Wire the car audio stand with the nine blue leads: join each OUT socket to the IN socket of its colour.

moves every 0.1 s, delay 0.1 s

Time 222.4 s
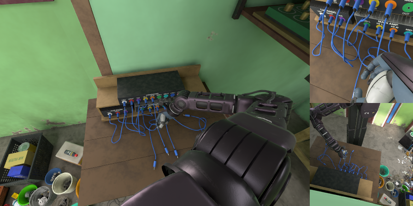C554 R500651320462565434475561575010t514524591i514556591m505537562r492534556l482533550e580585303 E459554

R496517479516468508500
R496518479515470510500
R496520479515470513500
R497521478514470515500
R498522479512470515500
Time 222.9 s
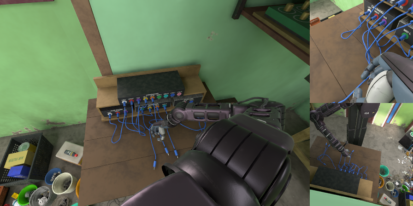C554 R499661310484578439428533561010t514524591i514556591m505537562r492534556l482533550e578590300 E459554

R498523480510471516500
R498525482508473516500
R498525485507478514500
R498524488505483510500
R499519493503490506500
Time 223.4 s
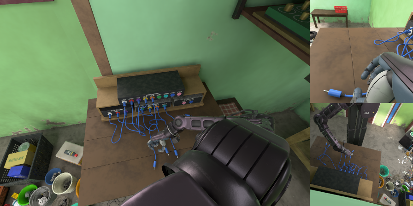C554 R499674301489583446403504526010t514524591i514556591m505537562r492534556l482533550e573600294 E459554

R499510497501495503500
hold
hold
hold
hold
